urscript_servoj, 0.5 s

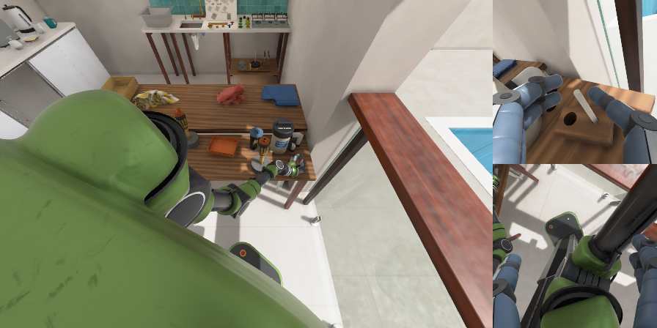R joints 52 98 131 -36 106 37, 204 -264 1593, 7 -2 -100, -32 -95 0, 126, tips 0 -75 146, 12 74 147, -12 74 147. L joints 0 17 54 64 -42 -8, 738 141 883, 96 -8 -26, -20 -85 -50, 30, tips 0 24 145, 12 -23 147, -12 -23 146. Torso joints 730. Base. Head 40 57. Camera 87 43 1722, 42 35 -84, 64 -77 0
servoj([0.9029, 1.7159, 2.2826, -0.6358, 1.8457, 0.6471]) # right
rq_move(0) # right
set_thumb([0.000, -0.075, 0.146]) # right
set_index([0.012, 0.074, 0.147]) # right
set_middle([-0.012, 0.074, 0.147]) # right
servoj([-0.0059, 0.2903, 0.9502, 1.1236, -0.7259, -0.1472]) # left
rq_move(194) # left
set_thumb([0.000, 0.024, 0.145]) # left
set_index([0.012, -0.023, 0.147]) # left
set_middle([-0.012, -0.023, 0.146]) # left
set_torso([0.730])
set_base([0.000, 0.000, 0.0000])
set_head([0.6911, 0.9986])

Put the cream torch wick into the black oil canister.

servoj([0.9061, 1.7169, 2.2828, -0.6340, 1.8432, 0.6460]) # right
servoj([-0.0083, 0.3703, 0.7843, 1.2126, -0.6897, -0.2641]) # left
rq_move(217) # left
set_thumb([0.000, 0.022, 0.145]) # left
set_index([0.012, -0.020, 0.147]) # left
set_middle([-0.012, -0.022, 0.147]) # left
set_base([0.000, 0.000, 0.0001])
